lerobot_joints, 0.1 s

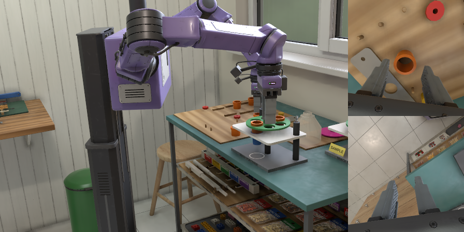R joints 156 62 23 111 -39 -93 54, 455 -355 266, 0 0 -100, -6 100 0, 32. L joints 128 38 8 97 -39 -46 18, 491 383 73, 0 0 -100, 18 98 0, 57. Torso joints 724. Base. Camera 324 -1486 634, -11 95 -30, 99 10 -7
{"right_j1.pos": 155.6, "right_j2.pos": 61.5, "right_j3.pos": 23.5, "right_j4.pos": 110.7, "right_j5.pos": -39.1, "right_j6.pos": -93.3, "right_j7.pos": 54.3, "right_grip.pos": 34, "left_j1.pos": 128.5, "left_j2.pos": 38.3, "left_j3.pos": 7.5, "left_j4.pos": 96.5, "left_j5.pos": -38.6, "left_j6.pos": -45.5, "left_j7.pos": 17.5, "left_grip.pos": 61, "t1.pos": 724.0, "forward.pos": 0.0, "left.pos": 0.0, "turn_left.pos": 0.0}

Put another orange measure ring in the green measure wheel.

{"right_j1.pos": 155.6, "right_j2.pos": 61.6, "right_j3.pos": 23.5, "right_j4.pos": 110.7, "right_j5.pos": -39.1, "right_j6.pos": -93.4, "right_j7.pos": 54.3, "right_grip.pos": 34, "left_j1.pos": 127.9, "left_j2.pos": 38.1, "left_j3.pos": 7.6, "left_j4.pos": 96.3, "left_j5.pos": -38.8, "left_j6.pos": -45.1, "left_j7.pos": 17.6, "left_grip.pos": 61, "t1.pos": 724.0, "forward.pos": 0.0, "left.pos": 0.0, "turn_left.pos": 0.0}
